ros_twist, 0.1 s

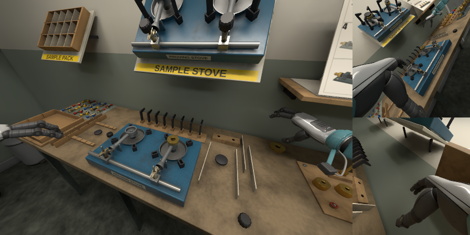R 575 -401 159, 71 3 -70, 67 29 69, 82, tips 15 -2 125, 21 95 125, 4 95 125. L 410 384 186, 18 -19 -96, -65 72 -26, 96, tips 16 36 106, 21 -130 107, 4 -130 108. Base. Head 0 33. Camera 212 0 438, 84 0 -54, 0 -100 0

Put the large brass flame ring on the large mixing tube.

right_twist: {linear: {x: 0.017, y: -0.049, z: -0.026}, angular: {x: -0.03, y: 0.20, z: 0.06}}
right_gripper: {position: 0.082}
right_thumb: {thumb_x: 0.000, thumb_y: 0.000, thumb_z: 0.000}
right_index: {index_x: 0.000, index_y: 0.000, index_z: 0.000}
right_middle: {middle_x: 0.000, middle_y: 0.000, middle_z: 0.000}
left_twist: {linear: {x: 0.000, y: 0.000, z: 0.000}, angular: {x: 0.00, y: 0.00, z: 0.00}}
left_gripper: {position: 0.096}
left_thumb: {thumb_x: 0.000, thumb_y: 0.000, thumb_z: 0.000}
left_index: {index_x: 0.000, index_y: 0.000, index_z: 0.000}
left_middle: {middle_x: 0.000, middle_y: 0.000, middle_z: 0.000}
cmd_vel: {linear: {x: 0.000, y: 0.000}, angular: {z: 0.00}}
head: {pan: 0.00, tilt: 0.00}
